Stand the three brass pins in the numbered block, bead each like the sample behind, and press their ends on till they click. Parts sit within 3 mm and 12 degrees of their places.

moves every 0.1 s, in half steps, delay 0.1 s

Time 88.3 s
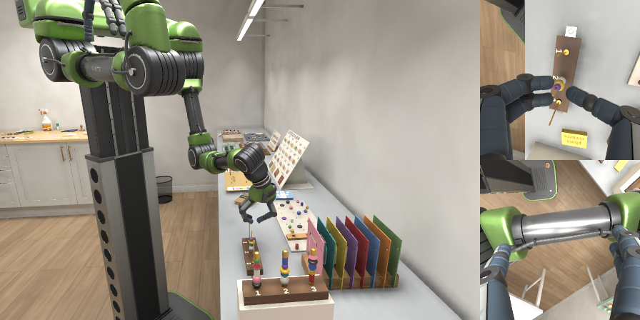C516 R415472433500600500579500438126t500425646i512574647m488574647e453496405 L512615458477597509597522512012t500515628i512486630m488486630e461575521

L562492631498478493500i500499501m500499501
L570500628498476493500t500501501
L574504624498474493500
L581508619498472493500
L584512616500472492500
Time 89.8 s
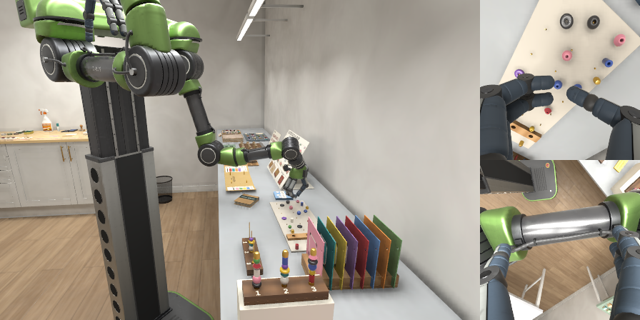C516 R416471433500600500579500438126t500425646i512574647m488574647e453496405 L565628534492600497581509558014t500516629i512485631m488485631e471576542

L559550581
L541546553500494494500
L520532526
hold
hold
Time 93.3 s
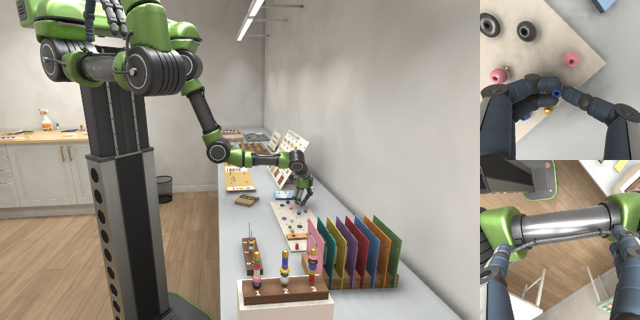C516 R416471433500600500579500438126t500425646i512574647m488574647e453496405 L574643546496600497578505563002t500510629i512492630m488491630e477574544

L491458489500502500500
L471448463500506500500
L449452432500510500500
L432456408500512500500
L424458396500514500500
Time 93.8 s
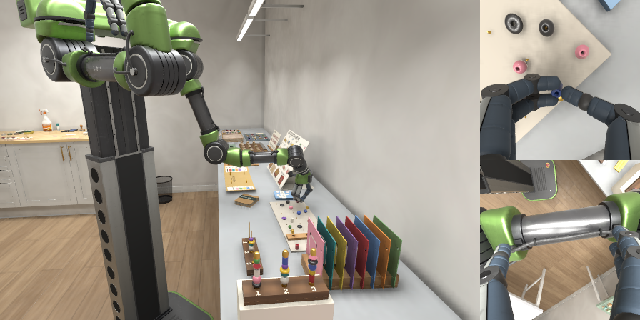C516 R416471433500600500579500438126t500425646i512574647m488574647e453496405 L569635538496600497580505560002t500510629i512492630m488491630e470576543

L421460393499516501500
L421462393499518501500
L421466393499518501500
L423466392499520501500
L423468392499520501500
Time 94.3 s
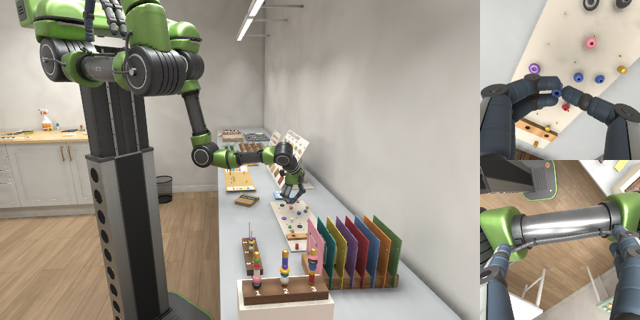C516 R416471433500600500579500438126t500425646i512574647m488574647e453496405 L553627515496600498587505550002t500510629i512492630m488491630e460578541

L421470393499522501500
L420472392500522500500
L421472391500522500500
L421474391499524501500
L421476391499524501500
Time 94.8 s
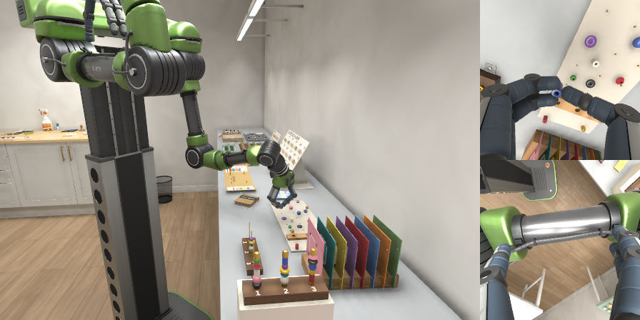C516 R416471433500600500579500438126t500425646i512574647m488574647e453496405 L539622494496600499593504537002t500510629i512492630m488491630e456579539

L420478392499524501500
L421478391499522501500
L421480391499522501500
L421482391499522501500
L421484393499522501500
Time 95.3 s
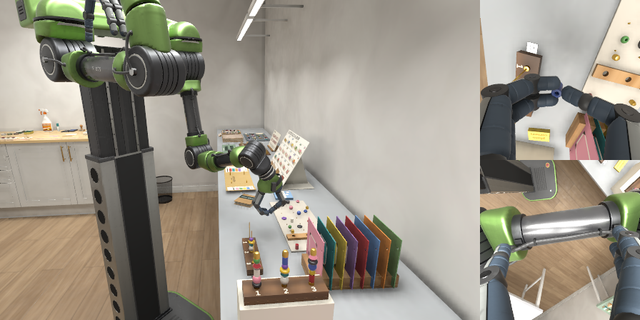C516 R416471433500600500579500438126t500425646i512574647m488574647e453496405 L521617468495600500598505519002t500510629i512492630m488491630e456578532

L424486396499520501500
L438494417499516501500
L455502440
L474506469499506501500
L487504488
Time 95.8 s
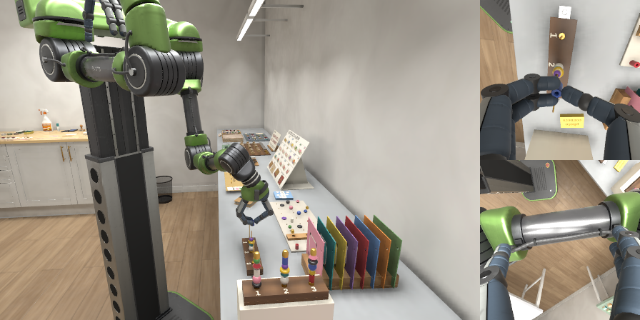C516 R415472433500600500579500438126t500425646i512574647m488574647e453496405 L508615449495600500600505507002t500510629i512492630m488491630e456576524

hold
L499498501
hold
hold
hold
hold
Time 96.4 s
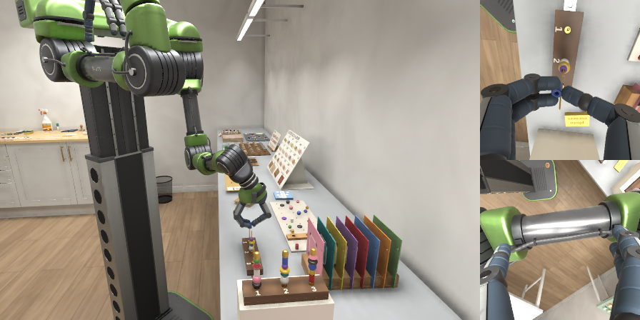C516 R415471433500600500579500438126t500425646i512574647m488574647e453496405 L508616448494600500600506506002t500510629i512492630m488491630e456576524

L500500503
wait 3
L503502508496500507500
L508506512494500513500
L509510514494500513500
L505512510
